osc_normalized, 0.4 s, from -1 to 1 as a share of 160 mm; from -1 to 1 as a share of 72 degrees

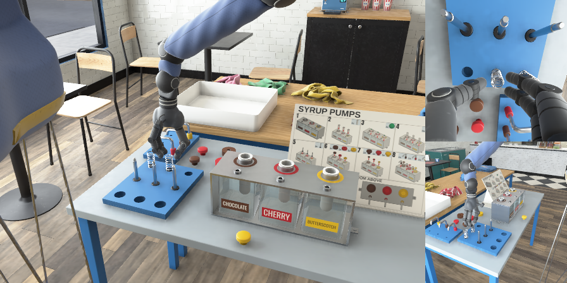R 655 -193 90, 0 5 -100, 14 99 5, 34, tips 0 -29 176, 15 27 178, -15 28 178. Base. Camera -485 -648 727, 87 23 -44, 24 -97 -2

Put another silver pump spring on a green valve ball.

[-0.001, -0.001, -0.117, 0.000, 0.000, 0.000, 0.73, 0.000, 0.040, 0.000, 0.000, -0.045, 0.000, 0.000, -0.043, 0.000, 0.000, 0.000, 0.000]
